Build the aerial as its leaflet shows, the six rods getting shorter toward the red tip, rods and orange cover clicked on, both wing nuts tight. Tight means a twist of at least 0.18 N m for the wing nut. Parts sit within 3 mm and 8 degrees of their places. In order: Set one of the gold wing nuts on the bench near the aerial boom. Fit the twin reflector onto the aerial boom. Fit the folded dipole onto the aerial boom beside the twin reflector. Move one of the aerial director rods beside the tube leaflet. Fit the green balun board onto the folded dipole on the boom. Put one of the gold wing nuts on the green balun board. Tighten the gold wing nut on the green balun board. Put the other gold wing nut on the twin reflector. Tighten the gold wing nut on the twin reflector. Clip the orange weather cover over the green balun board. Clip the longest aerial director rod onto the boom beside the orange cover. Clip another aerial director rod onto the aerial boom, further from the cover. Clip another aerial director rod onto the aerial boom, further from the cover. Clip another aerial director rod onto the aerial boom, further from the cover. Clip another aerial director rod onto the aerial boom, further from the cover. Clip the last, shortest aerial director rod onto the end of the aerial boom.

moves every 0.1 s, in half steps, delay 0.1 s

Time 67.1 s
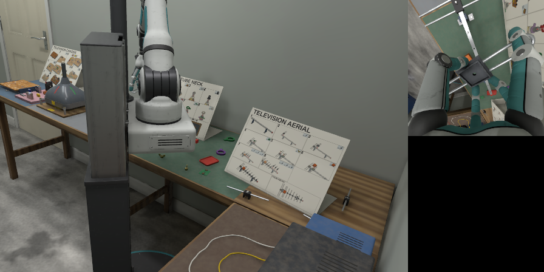C524 R433603625500600500594500465055t500463647i589471645m521528646r479528646l411471645e456491536

R442568535502522501500m501489497r501489496
R462588522501520502500
R483600509501520502500
R496600501502518501500
R502586499502514501500
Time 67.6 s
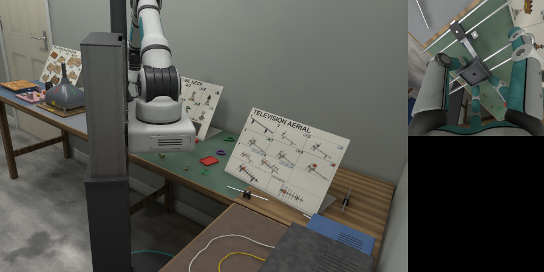C524 R420625633500600500585500447055t500463647i589471645m522527646r479528646l411471645e447505550

R504564499502508501500
R505536497502504501500
R503512497
Rt500517494r500489497
hold
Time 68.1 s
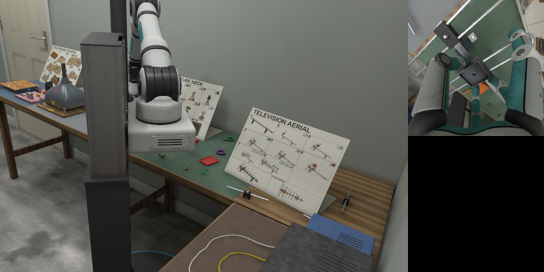C524 R420638633500600500581500442055t500463647i589471645m522527646r479528646l411471645e446512555

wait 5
R503498497
R505498497
hold
hold
hold
R501502498
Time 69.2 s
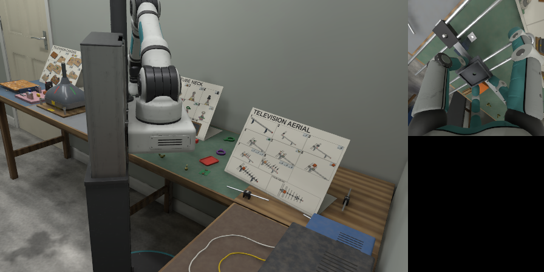C524 R421638633500600500582500442055t500463647i589471645m522527646r479528646l411471645e446512555

R501506496
R503508497
R503508497
R503508497
R502508499t500517493m500490497r499489497
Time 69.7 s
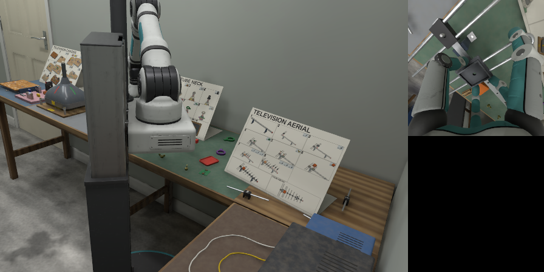C524 R421640632500600500582500442055t500463647i589471645m522527646r479528646l411471645e446513556

R502510499
R501510498
R501510498
R501512496
R501498498
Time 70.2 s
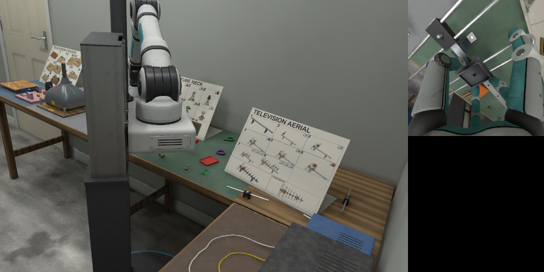C524 R421642632500600501582500442055t500464647i589471645m522528646r479528646l411471645e446514557

hold
hold
hold
R503496497
hold
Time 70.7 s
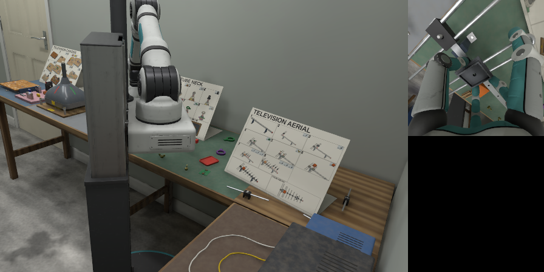C524 R421642632500600500582500442055t500464647i589471645m522528646r479528646l411471645e446514557

hold
R501490498
R501482496
R503480497
R502482499
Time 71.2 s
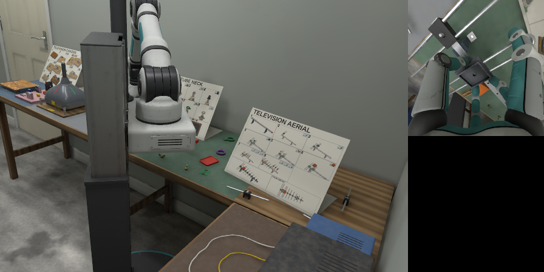C524 R421639632500600500582500442055t500464647i589471645m522528646r479528646l411471645e446512556

R502486499
R501492498
R501496498
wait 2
R501500498
R500504500
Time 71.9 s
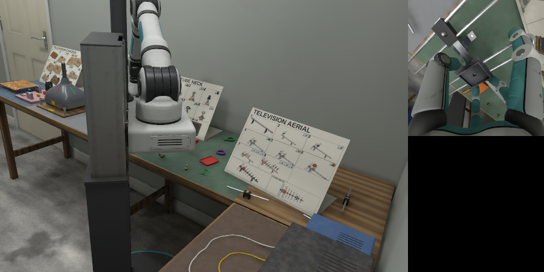C524 R421638632500600500582500442055t500464647i589471645m522528646r479528646l411471645e446511555

R498508499
R498508499
R500508500
R501508498
R501510496
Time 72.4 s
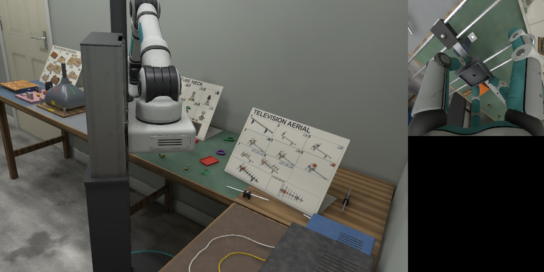C524 R421640632500600500582500442055t500464647i589471645m522528646r479528646l411471645e446513556

R503510497
R502510499
R502508499
R501510498
R501510498
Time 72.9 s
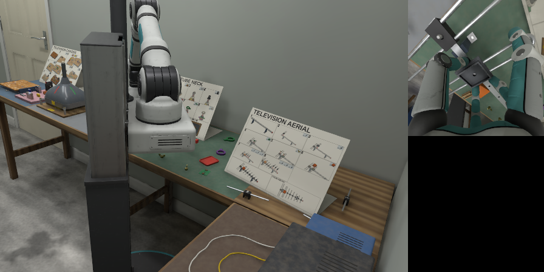C524 R421643632500600500582500442055t500464647i589471645m522528646r479528646l411471645e445515557

R502506499
hold
hold
Rt500513495m499493498r501493498
Rt500504499m500497500r500497500
Rt500499500m501500500r499500500
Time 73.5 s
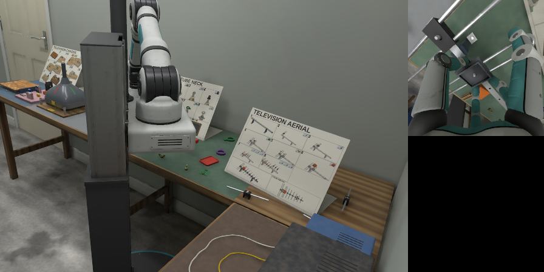C524 R421645632500600501582500442055t500464647i589471645m521528646r479528646l411471645e445515558

Rm501500500r499500500
Rt500499500m501500500r499500500
Rt500499500m501501500r499501500
Rt500497500i502499499m503502500r498502500l498500499
Rt500494500i509497496m504505500r496505500l491497495
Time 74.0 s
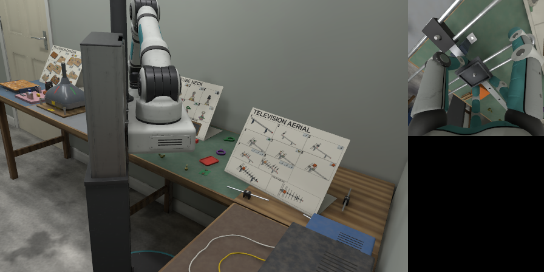C524 R421645632500600501582500442060t500461646i589471645m523530646r477530646l411471645e445515558

Rt500494500i513496493r497504500l487496493
Rt500494500i516495490m501503500l483494490
R501500498i512496491l488496492
Ri511496491r500501500l489497492
Rt500498501l493498494
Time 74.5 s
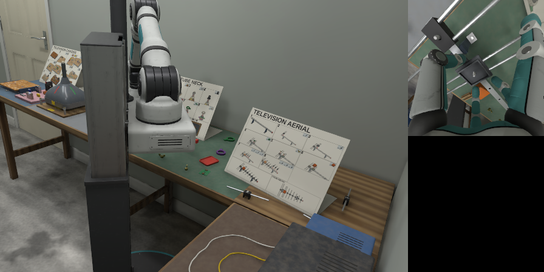C524 R421645632500600501582500442070t500456646i606466635m525534646r475534646l394465635e445515558

Ri505498496
hold
R501496498l499500499
R501472498t500499501
R501440498498496499500t500501500l498499498
R501412498500490500500t500502500
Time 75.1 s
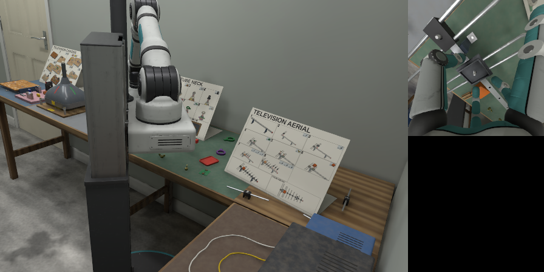C524 R421641632500600500582500442071t500455647i613464629m525534646r475535646l389464631e446512556

R503398497500484500500
R506392495500480500500l499500499
R513392491500478500500
R531402480498478499500
R550416467498476499500t500503499m499499500r501499500
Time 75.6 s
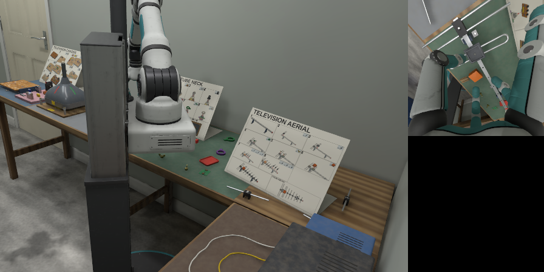C524 R422615631500600501590500456070t500456647i612464630m525534646r475535646l387463629e449501546

R569440452500474500500t500506499m497496500r503496500
R582464441500474500500t500509500m495493500r505493500
R587482438498474499500t500511500m494492500r506491500
R589492439498474499500t500511500m493491500r507491500
R592496438498472499500t500511500m493491500r507491500
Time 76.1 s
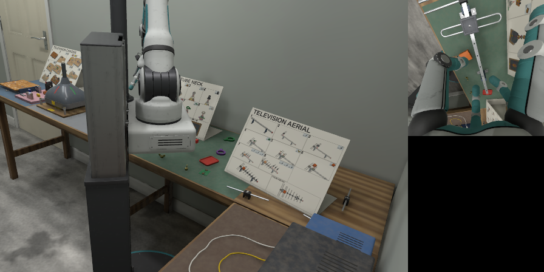C524 R443601616500600501598500482052t500467647i612464630m520528646r480528647l387464629e461485528

R590494437498470499500t500511500m493490500r507490500
R590494437499470498500t500503500m498497500r502497500
R590494437501470498500t500505498i499500501m497496498r503496498l502500502
R590494437500470500500t500501500i500500499m499499500r501499500l500499500
R590496437498468499500t500504500m497496500r503496500l500499500
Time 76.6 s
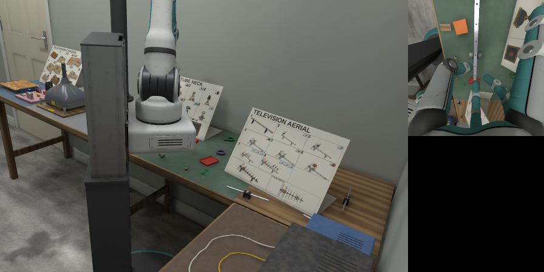C524 R468600599499600501599501511030t500478646i612463630m514519646r486519646l388463630e469479513

R590496437499468498500r502497501l499500499
R590494437499468498500m499499499r501499499l500501500
R590494437499466498500t500507497i501500499m496495497r504495497l502501502
R590494437501466498500t500501500i504499496m500499500r501499500l499500499
R590494437500466500500t500504498i503499497m497496499r503496499l499500499
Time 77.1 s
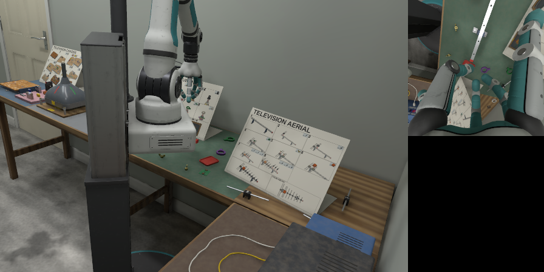C524 R493599582500600501591500541019t500484645i608465633m510515645r489515645l390464632e472476500

R590496437498464499500t500506496i500499500m496494497r504494497l502501502
R590496437499464498500t500497501i506498494m501501501r499501501l497499497
R590494437499466498500i506498494
R590494437499466498500t500494504i504499496l496499496
R590494437499464498500i504499496l497499497
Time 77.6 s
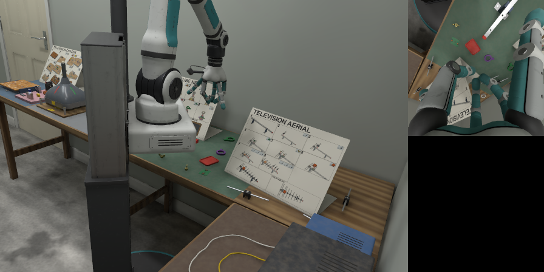C524 R516598566499600501574500567017t500483645i610464632m510513645r490513645l390464632e473475495

R590494437499464498500l497499497
R592494438499464498500i504499496
R592494438499464498500
R592496438499464498500
R592496438499466498500
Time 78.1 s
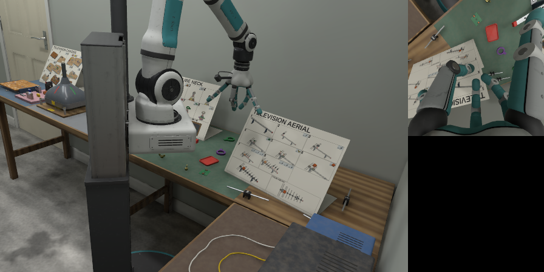C524 R543596547499600501544500590021t500481647i610465632m511515646r489515646l389464631e479476495

R592494438499466498500
R590494437499464498500
R590494437499464498500
R592494438501466498500
R592494438502466499500
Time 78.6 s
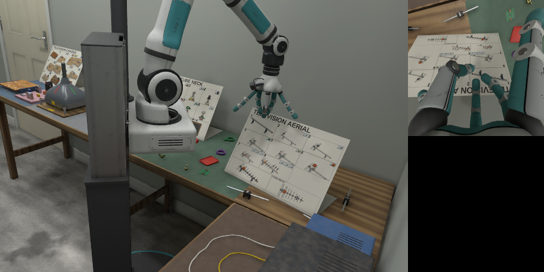C524 R568595530500600501511499599021t500481647i610465632m511515646r489515646l389464631e491478495

R590494435504466499500
R590494435505468497500
R588496435504468499500
R588494437504468499500
R588494437504468499500
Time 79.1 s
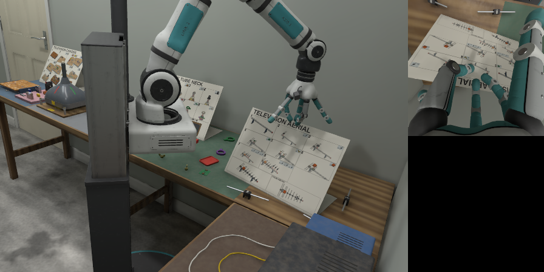C524 R593594512498600505479494598021t500481647i610465632m511515646r489515646l389464631e508484493

R588494437504468499500
R588496437504470499500
R588496437504472501500
R588496437504472501500
R587500438504472501500
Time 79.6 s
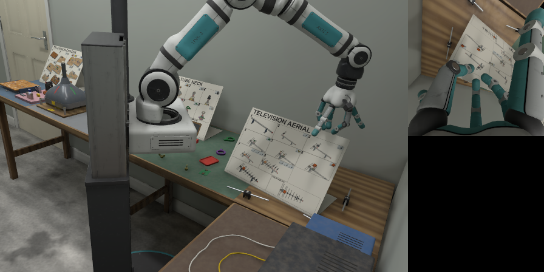C524 R616593497495599509454490588021t500481647i610465632m511515646r489515646l389464631e524494488

R583516439502472501500
R575538445502474501500
R556566458504476501500
R537590474504476501500
R518602489502478501500
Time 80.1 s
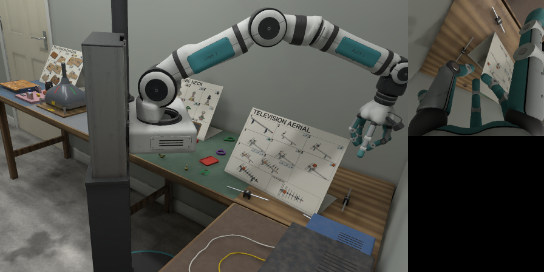C524 R637602481490599510433485573021t500481647i610465632m511515646r489515646l389464631e544517481

R505604497502478501500
R499604502502478501500
R496606505502482501500
R497606510501488498500
R497602511501494498500
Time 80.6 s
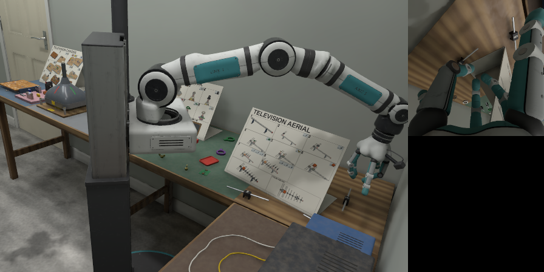C524 R640634480485598510419482556021t500481647i610465632m511515646r489515646l389464631e553539481

R497584511
R497562511
R496534507
R498512501
hold
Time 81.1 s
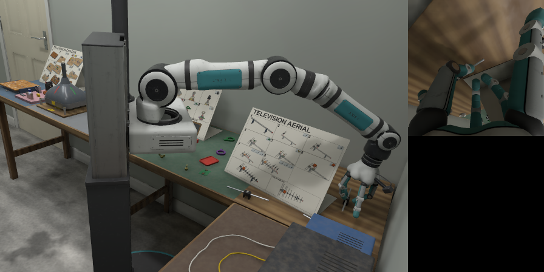C524 R639652483485598510418482554021t500481647i610465632m511515646r489515646l389464631e556548482

hold
R498498499500498500500
hold
hold
hold
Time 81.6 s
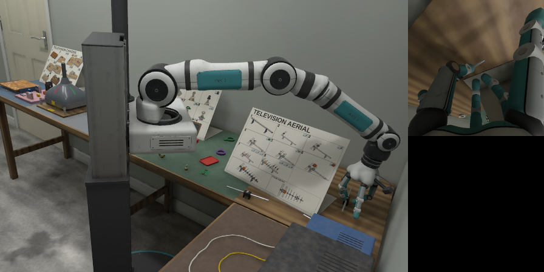C524 R639653483485598510418482554021t500481647i610465632m511515646r489515646l389464631e556548482

hold
hold
R496496501
hold
R496498501
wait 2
R493512504500496500500
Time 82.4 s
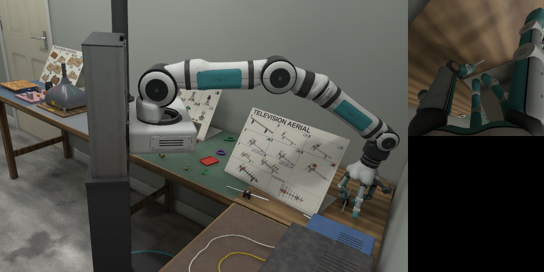C524 R639652483485598510418482554021t500481647i610465632m511515646r489515646l389464631e555547482

R489526507500492500500
R490534505500492500500
R494534505500494500500
R495530503
R498522501
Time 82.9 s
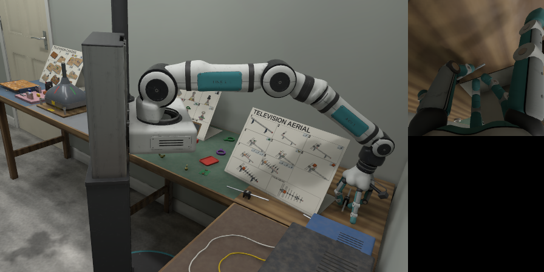C524 R637661485484598509415482549021t500481647i610465632m511515646r489515646l389464631e556553483

R498510499
hold
hold
R498498499t500504500i503499497m498498500r502497500l499499498
Rt500505500m497497500r503496500
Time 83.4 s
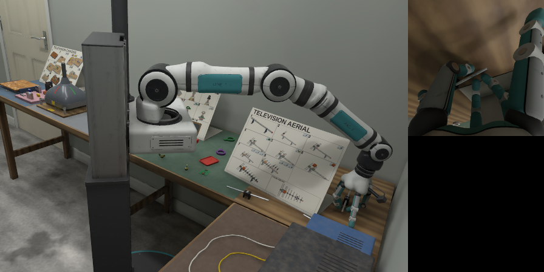C524 R637663485485598509415482549021t500482647i610465632m511515646r489515647l389464631e556554483

Rt500505500m497496500
Rt500505500m497496500r503496500
Rt500505500m497496500r503496500
Rt500505500m497496500r503496500
Rt500506500m497496500r503495500l496499496
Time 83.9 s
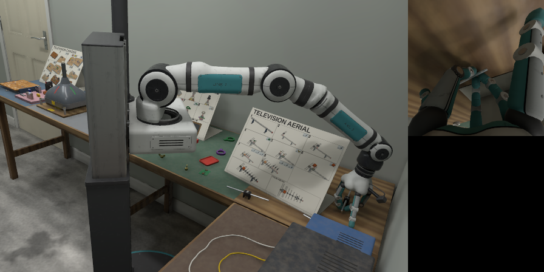C524 R637663485485598509415482549007t500489647i609465632m507510647r493509647l391464633e556554483

Rt500501499m499499499r504495500
Rt500503498m498498498r503497499
Rt500506496i502499498m496495497r504495496l497499497
Rt500510495i499500501m495493496r505494494l501500501
Ri495501504l504501503
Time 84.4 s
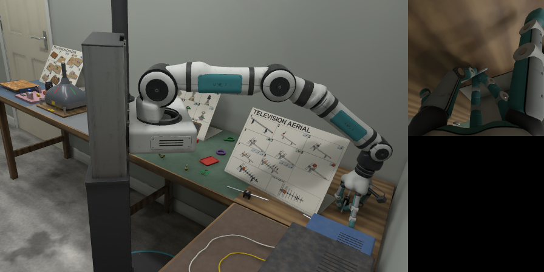C524 R637663485485598509415482549004t500491647i609465633m507508647r494508648l392465634e556554483

Ri494502505m495494496r505493495l505502504
Ri494502505l506502504
Ri495502504l506502504
Rl506502504
Ri497501502l506502504
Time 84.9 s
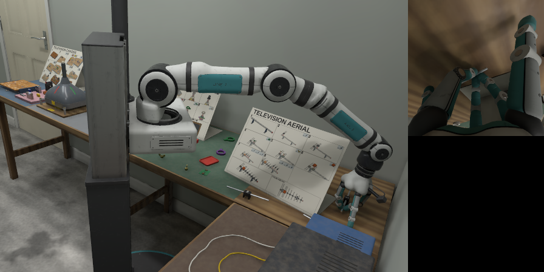C524 R637663485485598509415482549003t500491647i601467639m506508647r494508647l400467639e556554483

R498494499l507502504
R498486499
R499478498i499500501m495493495
R501472498i498501501l504501502
R501470496
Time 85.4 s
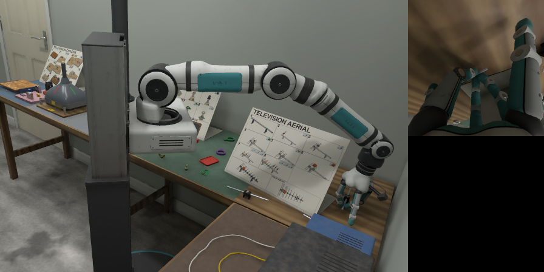C524 R638659484485598509415482549003t500491647i599468641m506508647r494508647l407469643e556551483

R502470494
R502470492i497501501m495494496r506494495l503501501
R502472492i496501502
R502478494
R501488498i495501502r505494496
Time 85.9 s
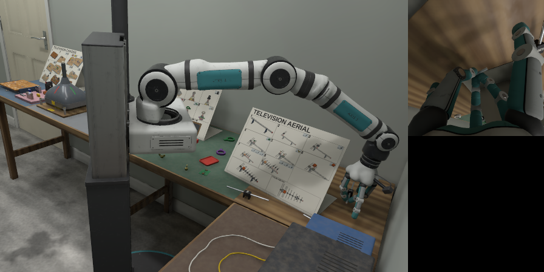C524 R639652483485598509415482549003t500491647i594470643m506508647r494508647l411471645e555548482

hold
hold
R498474493i498501501
R496446486
R493422481
